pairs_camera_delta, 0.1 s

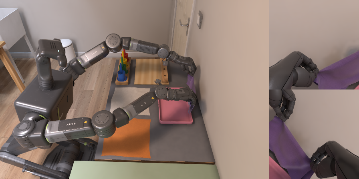R 303 60 1039, 53 56 64, 82 -52 -24, 0, tips 16 46 121, 20 61 126, 4 56 125, -13 52 121, -28 54 109. L 345 -94 1161, 45 74 50, -85 18 50, 0, tips 16 -52 120, 22 -57 126, 4 -53 124, -13 -51 121, -28 -52 110. Base. Camera 891, -4 -74 -67

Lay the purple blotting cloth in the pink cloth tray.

R: position x=+0 y=+0 z=+0 thumb thumb_x=+3 thumb_y=+23 thumb_z=-12 index index_x=+0 index_y=-20 index_z=-8 middle middle_x=+0 middle_y=-9 middle_z=-4 ring ring_x=+0 ring_y=+1 ring_z=+0 little little_x=+0 little_y=+0 little_z=+0 | L: position x=+0 y=+0 z=+0 thumb thumb_x=+2 thumb_y=-18 thumb_z=-10 index index_x=-2 index_y=+17 index_z=-7 middle middle_x=+0 middle_y=+5 middle_z=-3 ring ring_x=+0 ring_y=+0 ring_z=+0 little little_x=+0 little_y=-1 little_z=+0 | base forward=+0 left=+0 turn_left=+0.0
